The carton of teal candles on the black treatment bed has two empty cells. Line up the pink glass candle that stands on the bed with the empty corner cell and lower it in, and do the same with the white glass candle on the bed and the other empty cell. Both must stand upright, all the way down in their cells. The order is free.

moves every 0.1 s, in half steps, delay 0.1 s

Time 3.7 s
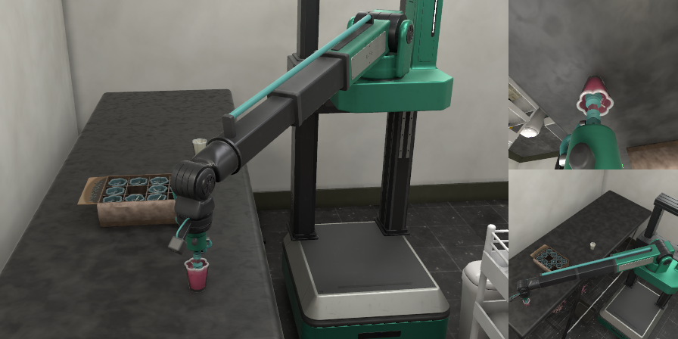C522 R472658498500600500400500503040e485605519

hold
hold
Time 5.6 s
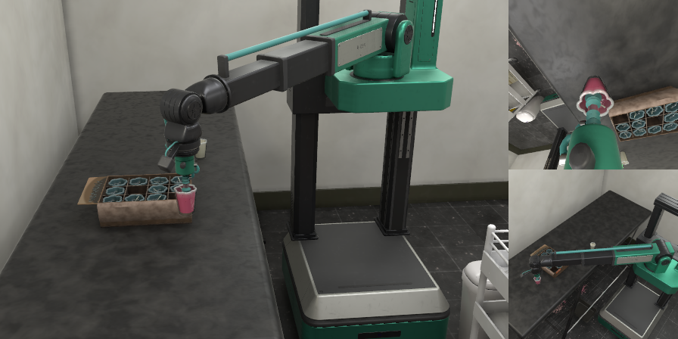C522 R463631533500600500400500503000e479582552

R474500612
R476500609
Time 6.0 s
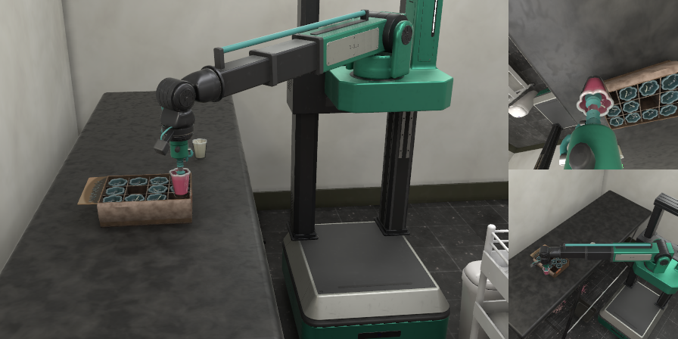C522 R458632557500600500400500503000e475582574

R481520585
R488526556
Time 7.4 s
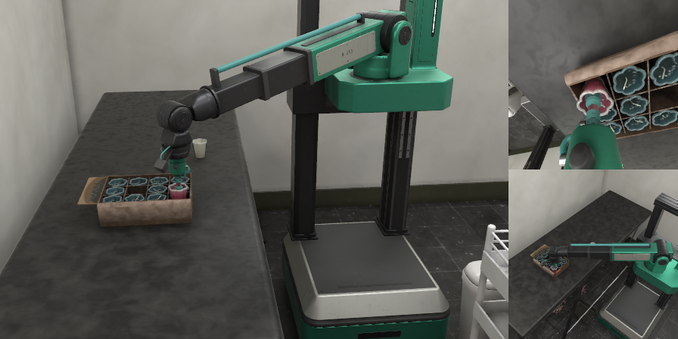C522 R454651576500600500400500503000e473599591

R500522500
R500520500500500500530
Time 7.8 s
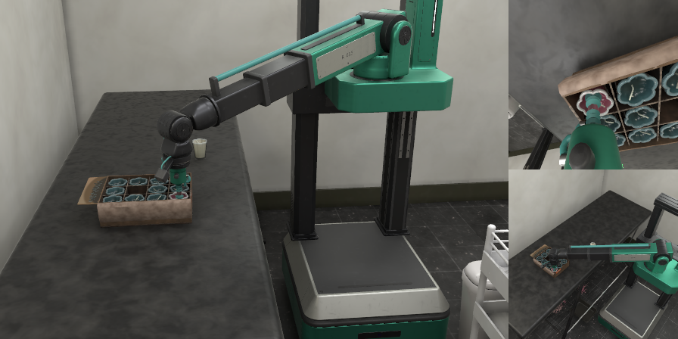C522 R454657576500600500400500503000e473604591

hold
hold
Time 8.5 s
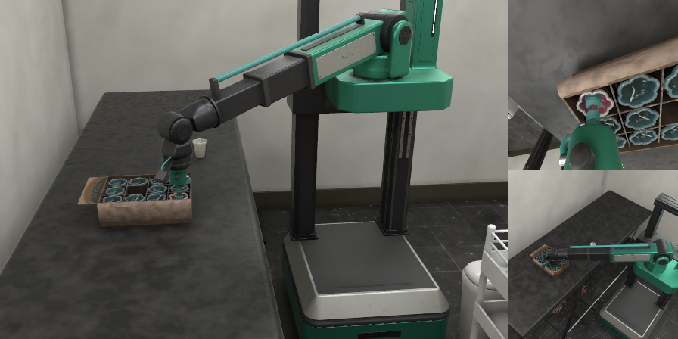C522 R454657576500600500400500503040e473604591

R500446504
R501434510
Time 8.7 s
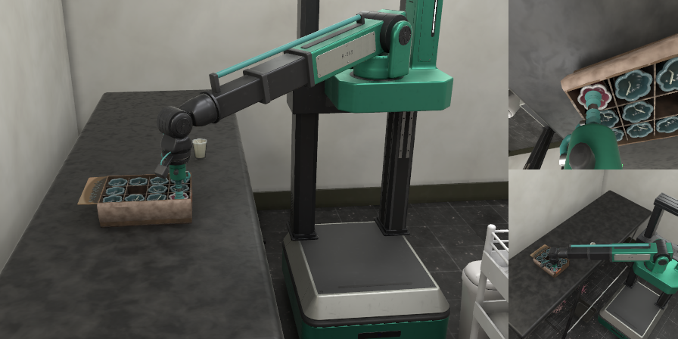C522 R454651576500600500400500503040e473598591

R502434532500502500500
R503444560
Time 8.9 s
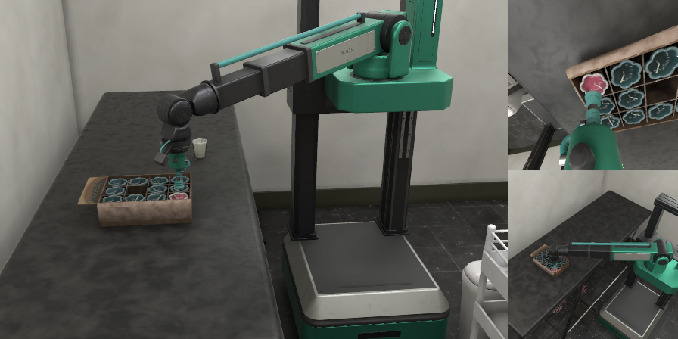C522 R454645577500600500400500503040e473595592

R504462588500502500500
R506482608500502500500
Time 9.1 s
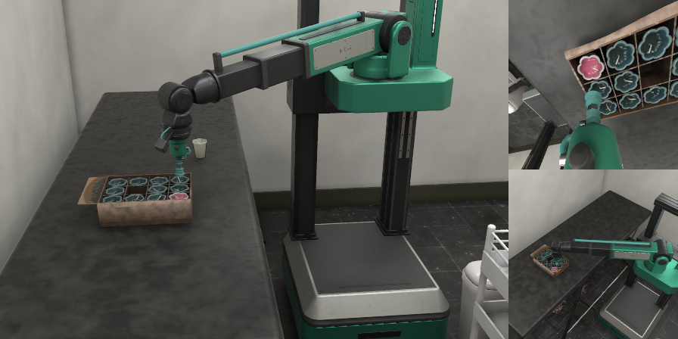C522 R454640585500600500400500504040e473590597

R505494616
R505500616500502500500
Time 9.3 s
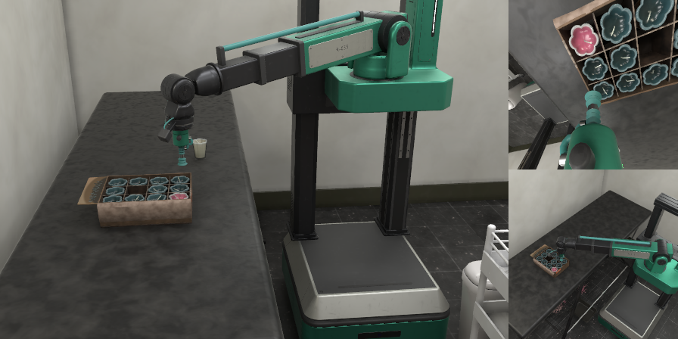C522 R455639596500600500400500505040e475588608

R505502618500504502500
R505502618
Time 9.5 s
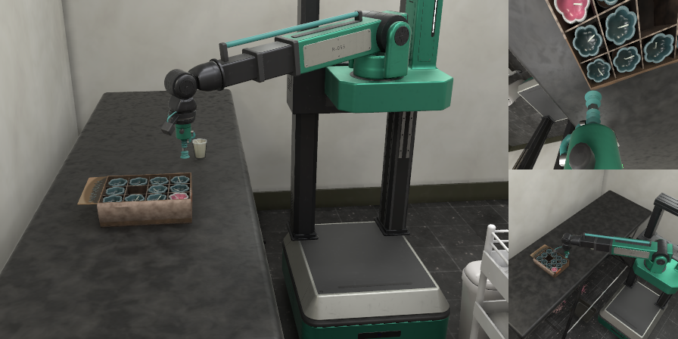C522 R455639609500600499400500506040e476587619

R505502616502502500500
R505504616502504500500
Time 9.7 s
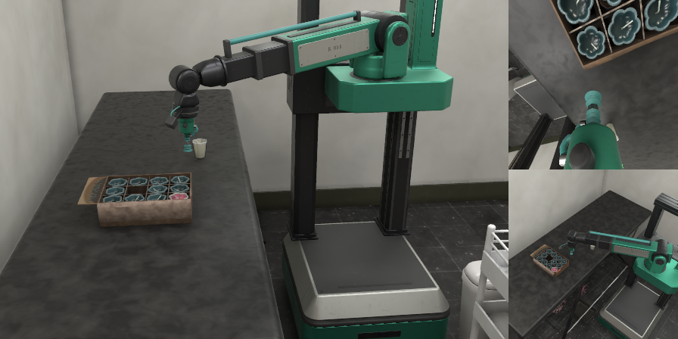C522 R455639621500600499400500507040e477587630

R505502616
R507502616500502500500
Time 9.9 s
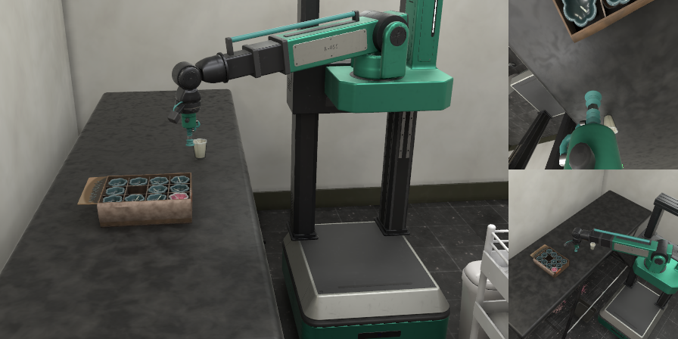C522 R456639637500600500400500508040e479588646

R505502618500502500500
R505502618502502500500
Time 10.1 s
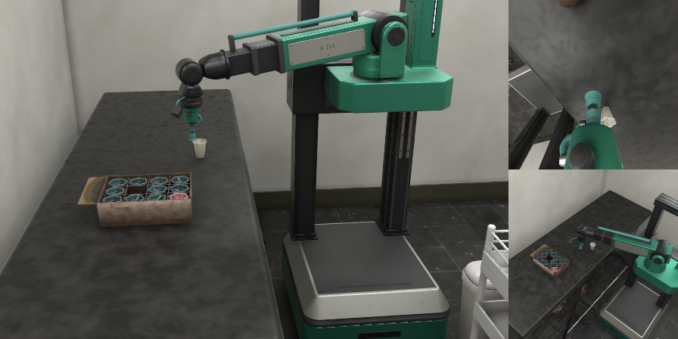C522 R456639646500600499400500509040e479588651

R505504614502504500500
R506508612
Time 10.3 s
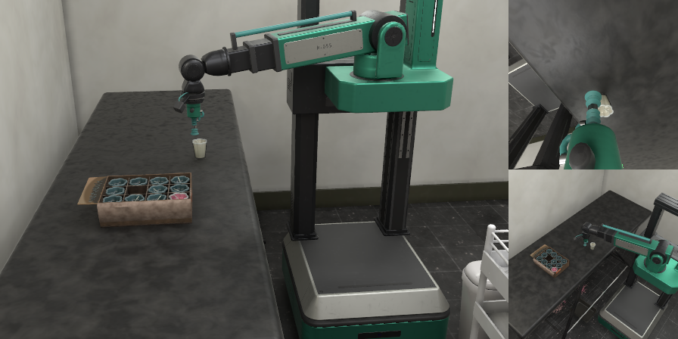C522 R457640659500600500400500510040e480588662

R505520600
R503530586502502500500
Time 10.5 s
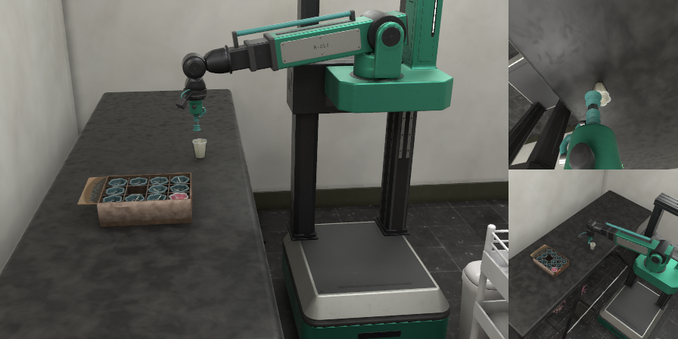C522 R457641670500600499401500511040e481588671

R502534554
R501532526
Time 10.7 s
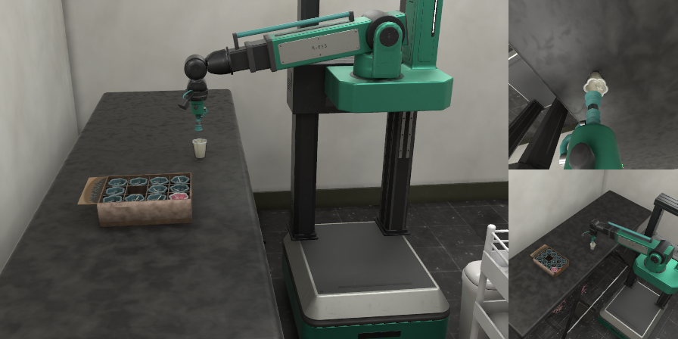C522 R457645679500600500401500512040e482592681

R499520506
hold
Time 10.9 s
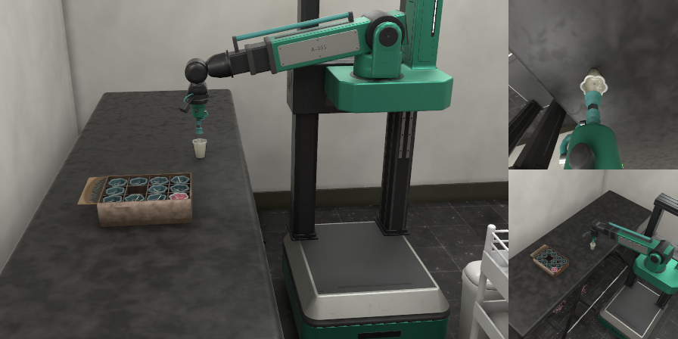C522 R457647680500600500401500512040e482594682

hold
hold
R502510500
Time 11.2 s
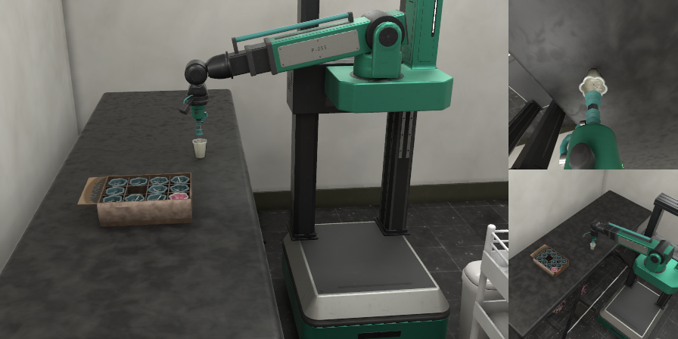C522 R457648680500600500401500512040e481595682

R504522500
R502528500
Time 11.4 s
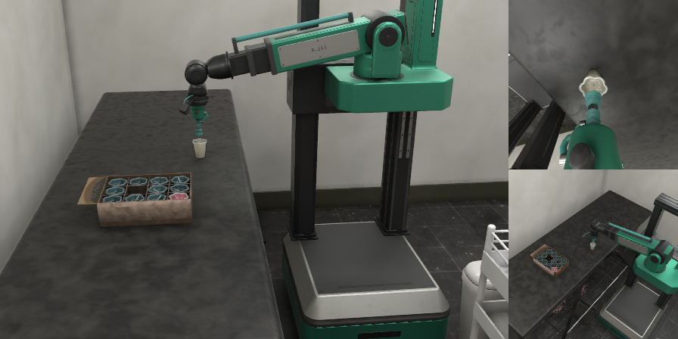C522 R457649680500600500401500512040e481595682

R500528500
R500526500
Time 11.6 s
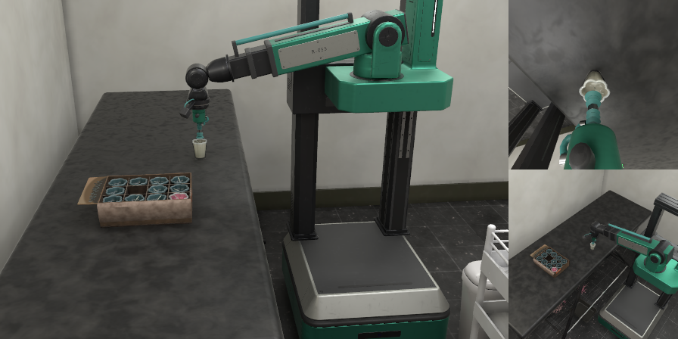C522 R458652680500600500401500512040e482599682

R500522500
R500520500
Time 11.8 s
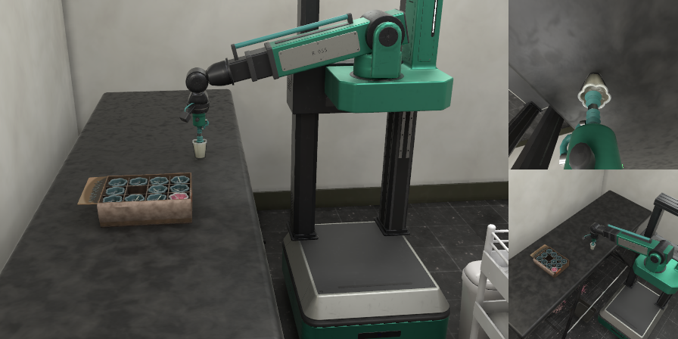C522 R458655680500600500401500512040e481601682

R500516500
R500510500
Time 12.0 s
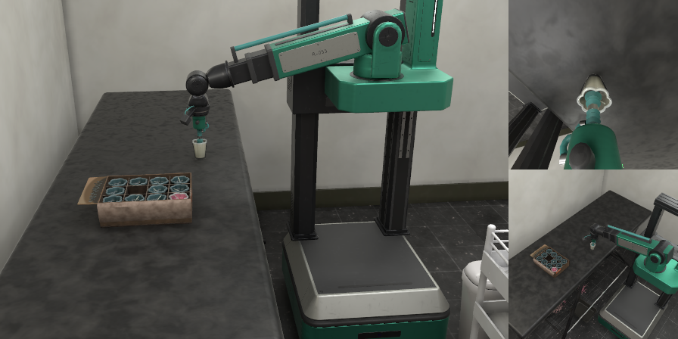C522 R458657680500600500401500512040e481602682

hold
hold
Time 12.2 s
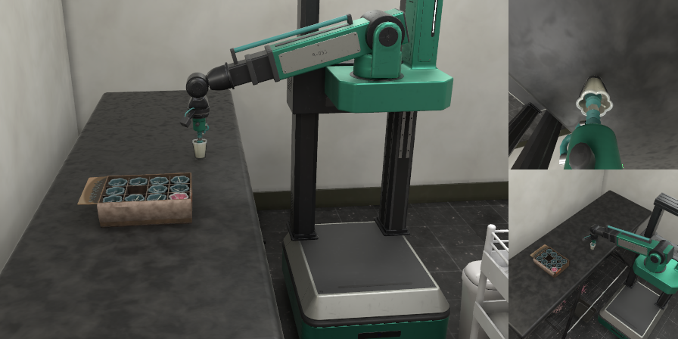C522 R458658680500600500401500512040e481603682

R500500500500500500460
hold
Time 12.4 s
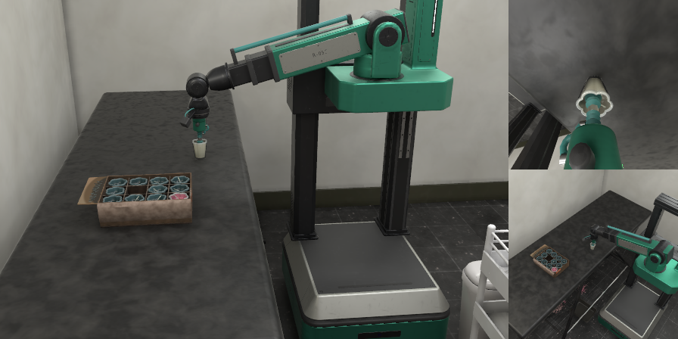C522 R458658680500600500401500512040e481603682

hold
hold
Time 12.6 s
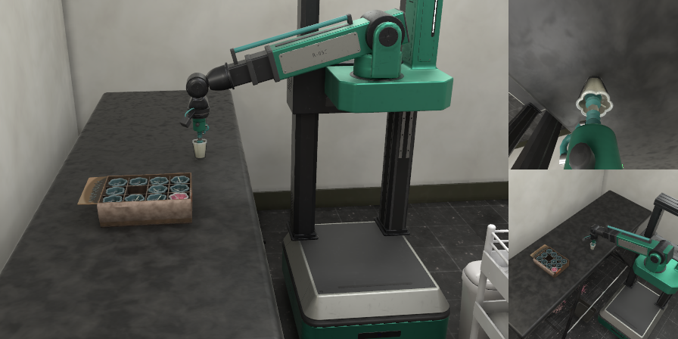C522 R458658680500600500401500512040e481603682

hold
hold
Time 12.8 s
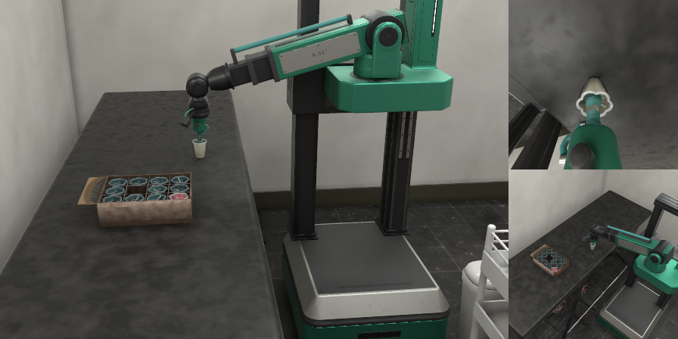C522 R458658680500600500401500512000e481603682

hold
hold
R500484500
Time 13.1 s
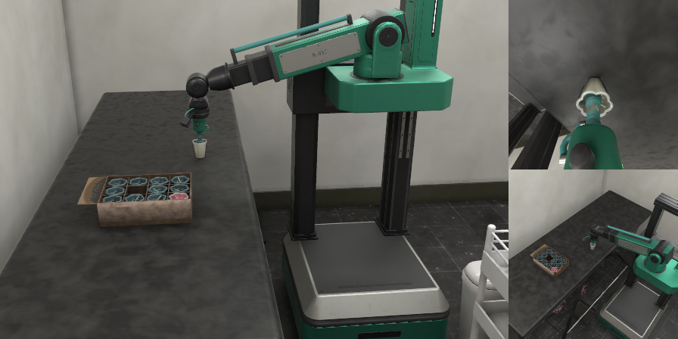C522 R458658680500600500401500512000e481603682

R500466498
R499440494
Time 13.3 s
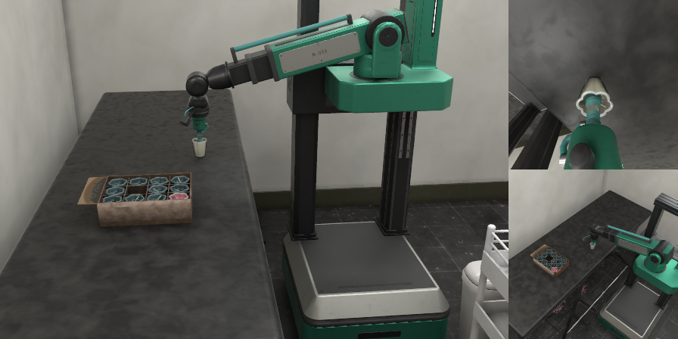C522 R457656680500600500401500512000e481602682

R496422486
R489412469
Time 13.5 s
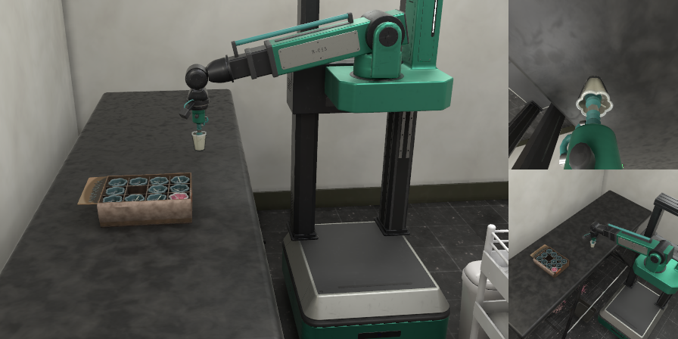C522 R457649679500600500401500512000e482597681

R482416450
R474438428
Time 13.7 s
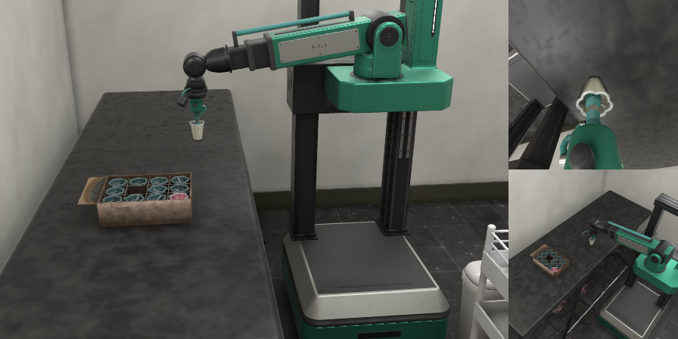C522 R456639675500600500401500512000e481589679

R468456411
R465476399
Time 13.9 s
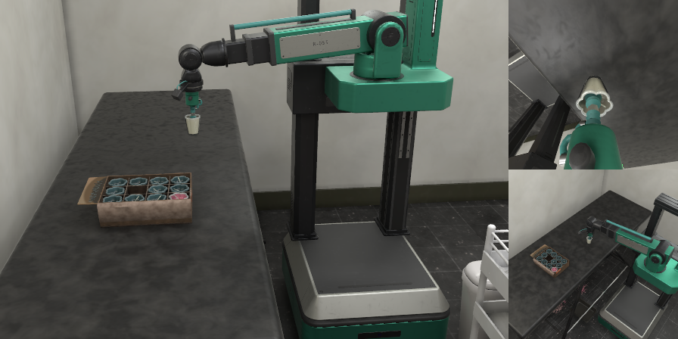C522 R453633667500600501401500512000e479584673

R465492397
R462498395
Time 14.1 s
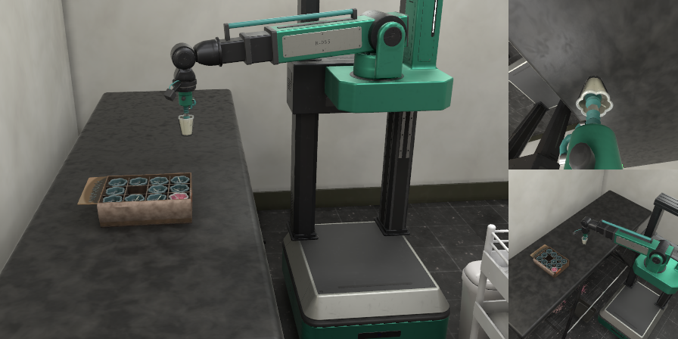C522 R450632656500600501401500512000e475581664

R462500395
R462500394
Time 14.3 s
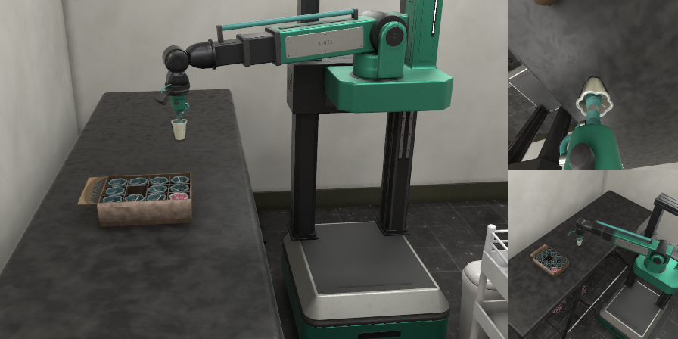C522 R446631645500600501401500512000e471581655

R464500393
R464500393
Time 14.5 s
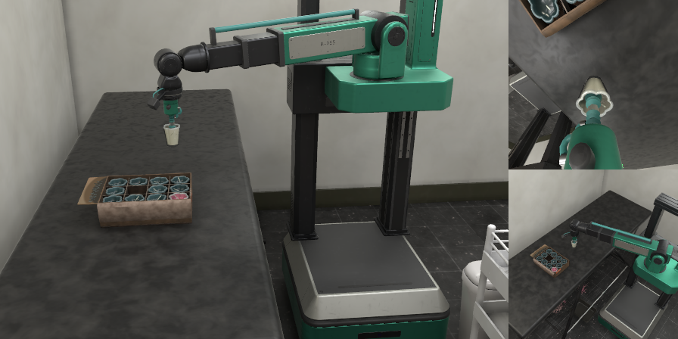C522 R442632634500600501401500512000e466581645

R465500397
R463498397
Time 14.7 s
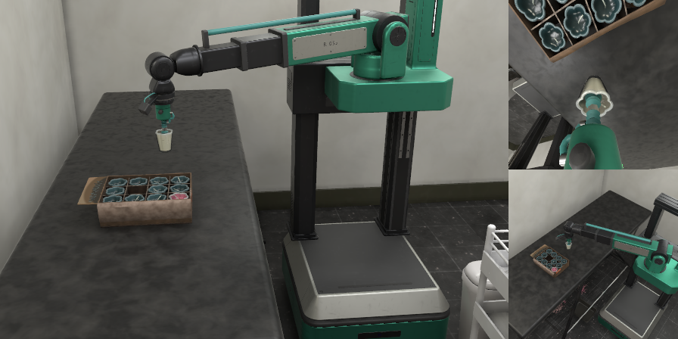C522 R438632623500600501401500512000e462582635

R462498395
R462502395
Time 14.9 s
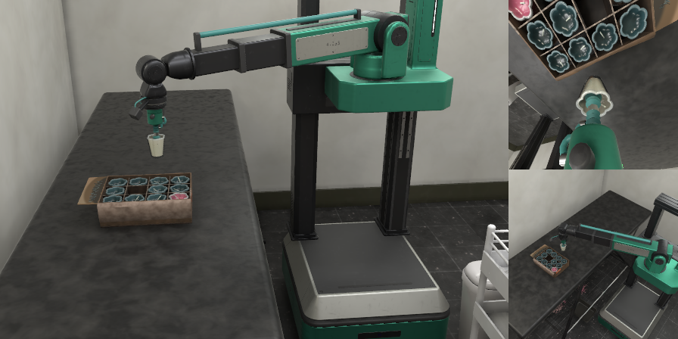C522 R435631612500600501401500512000e458582625

R464504395
R468512407
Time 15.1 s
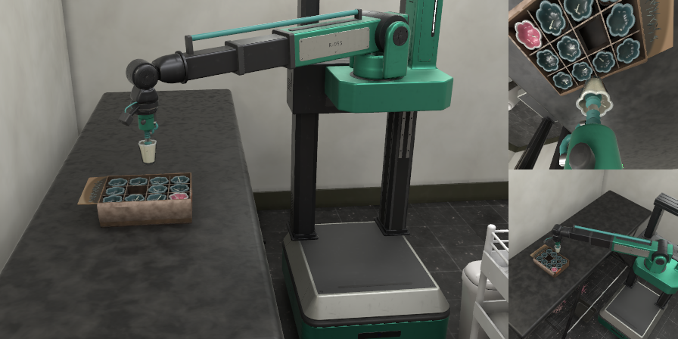C522 R431632601500600501401500512000e453582615

R474520424
R482526450
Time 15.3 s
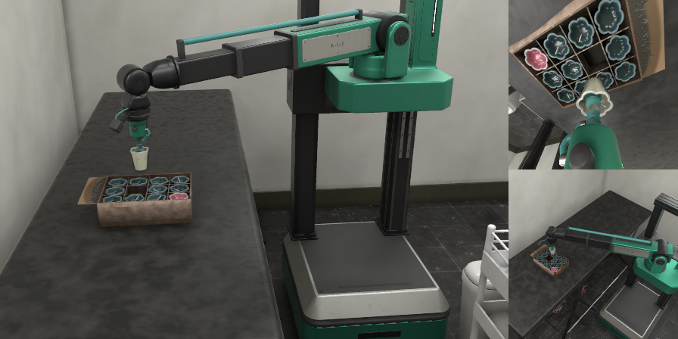C522 R428633592500600501401500512000e450583606

R491524475
R497514492
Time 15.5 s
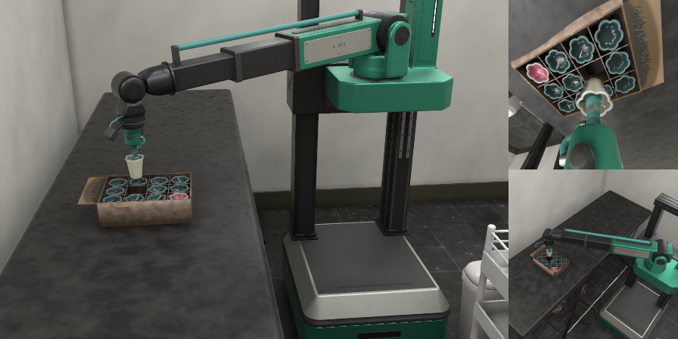C522 R426636587500600500401500512000e447585600

hold
hold
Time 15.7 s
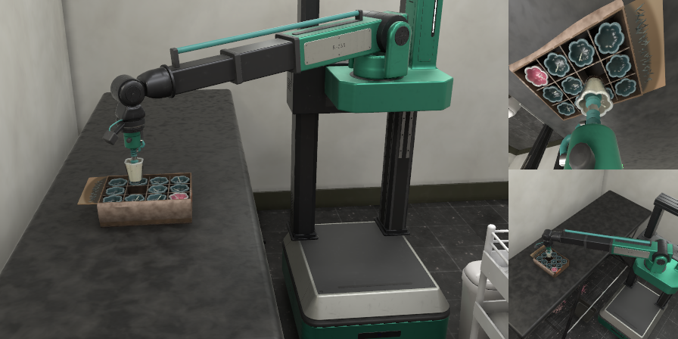C522 R426637586500600500401500512000e447587599

hold
R502516502
R502532502
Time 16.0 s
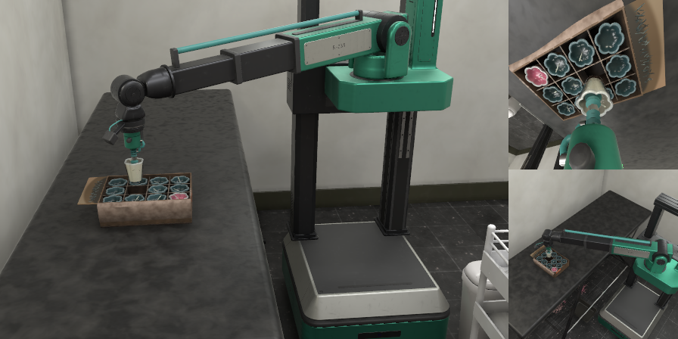C522 R426638586500600500401500512000e447587599

R500546500
R500550500
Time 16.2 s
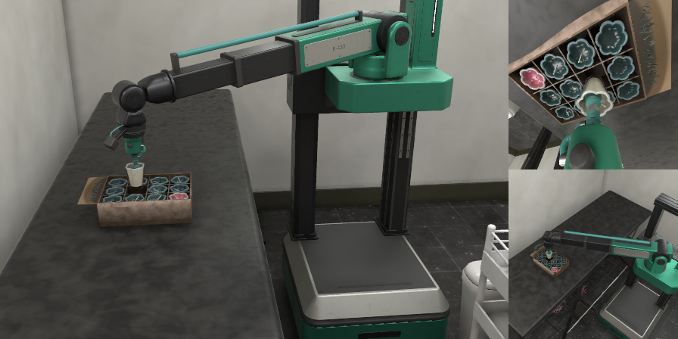C522 R426642587500600500401500512000e447590599

R500552500
R500548500
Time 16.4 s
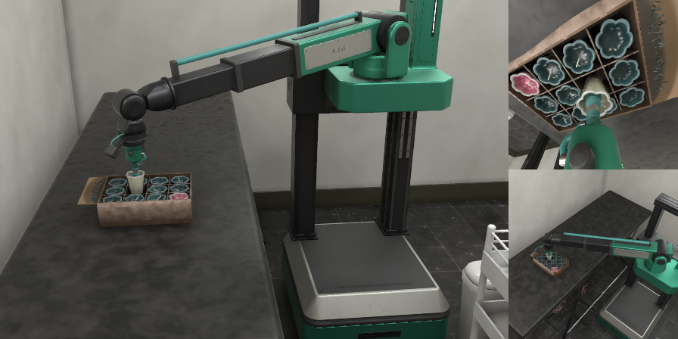C522 R426648587500600500401500512000e447594599

R500536500
R500528500
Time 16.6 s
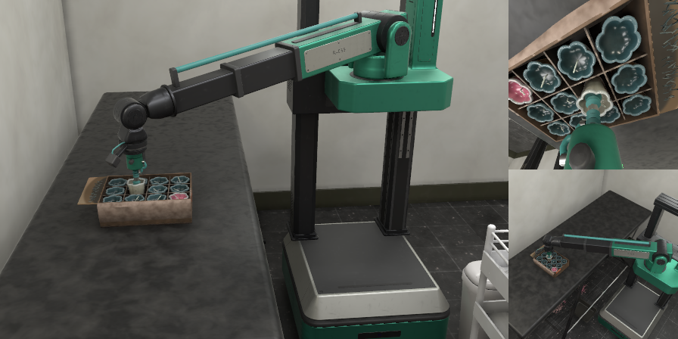C522 R426652587500600500401500512000e447599599

R500522500
R500518500500500500530
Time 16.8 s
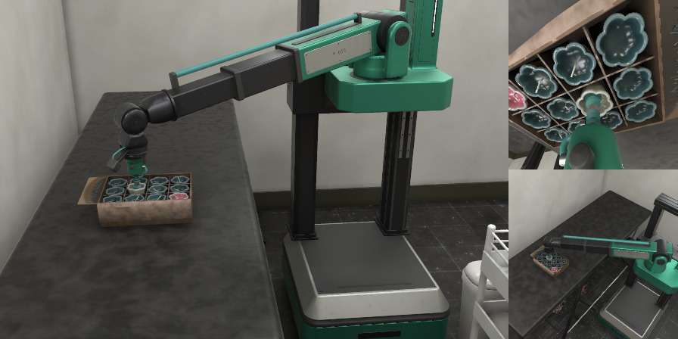C522 R426655587500600500401500512000e447602599

R500510500
R500504500
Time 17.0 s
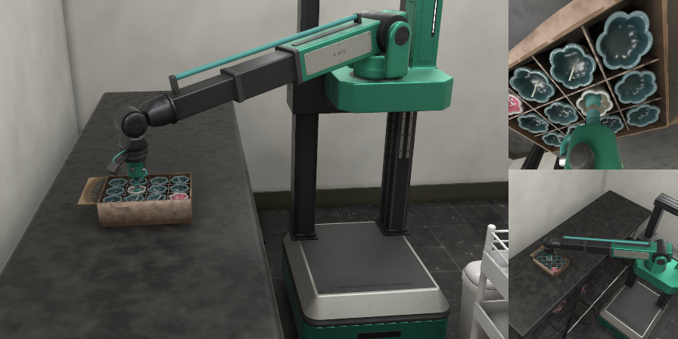C522 R426657587500600500401500512000e447604599

hold
hold
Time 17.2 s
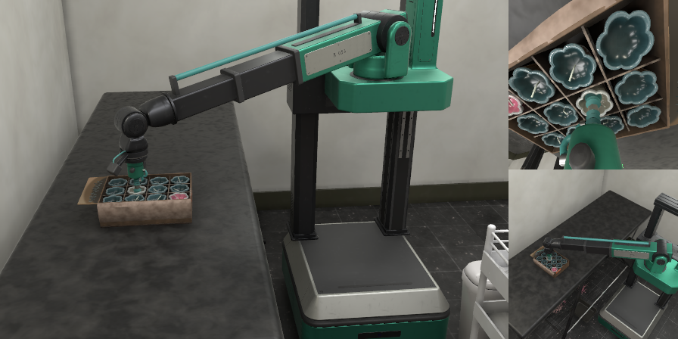C522 R426657587500600500401500512040e447604599

hold
hold
hold
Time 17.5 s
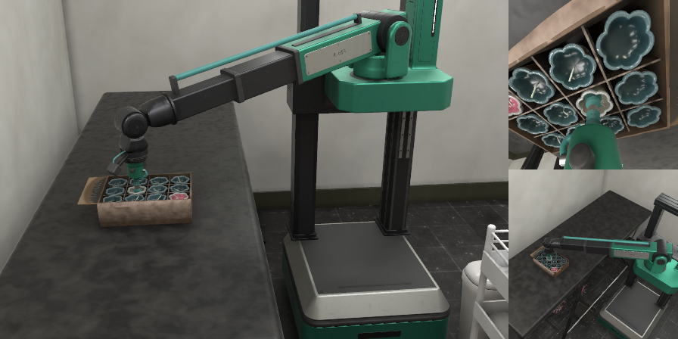C522 R426657587500600500401500512040e447604599

R500486500
R500470500
R500452500
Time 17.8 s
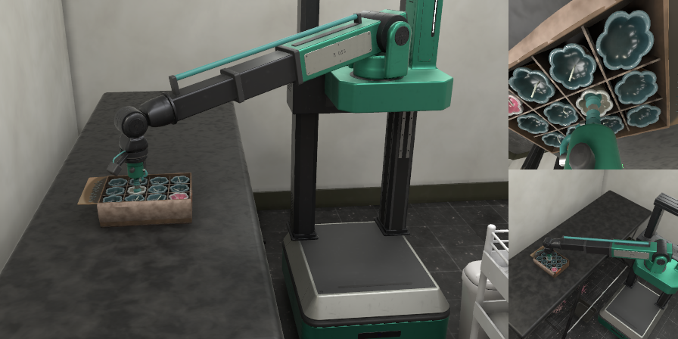C522 R426655587500600500401500512040e447602599

R500438500
R500422500
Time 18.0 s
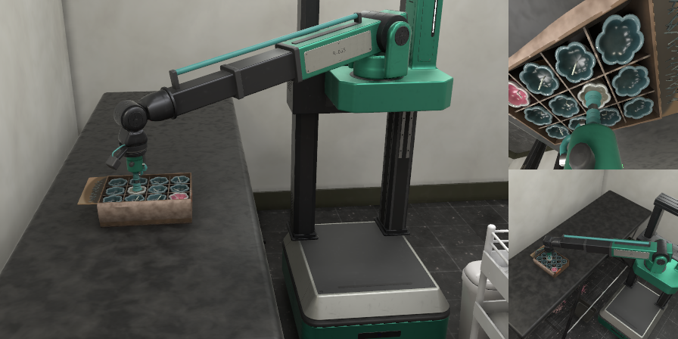C522 R426651587500600500401500512040e447599599

R502408500
R502410500
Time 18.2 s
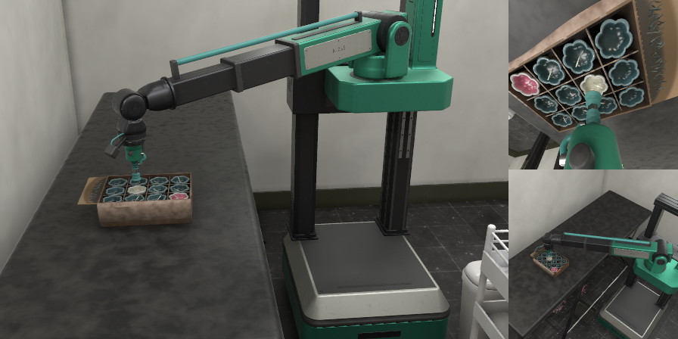C522 R426643587500600500401500512040e447592599

R500420500
R500440500
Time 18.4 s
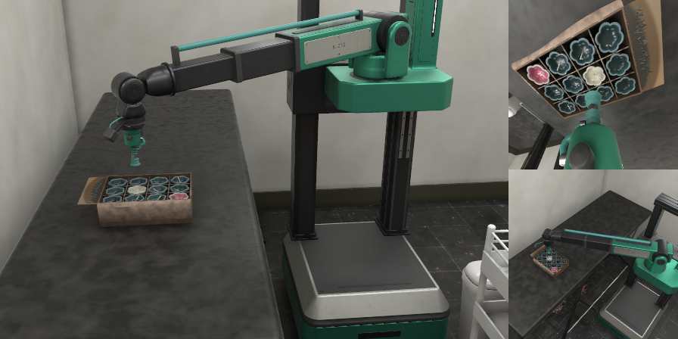C522 R426634587500600500401500512040e447584599

R500464500
R500482500
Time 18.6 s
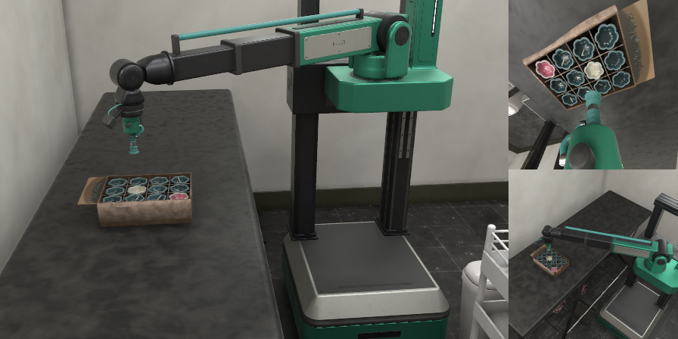C522 R426627587500600500401500512040e447578600

hold
hold
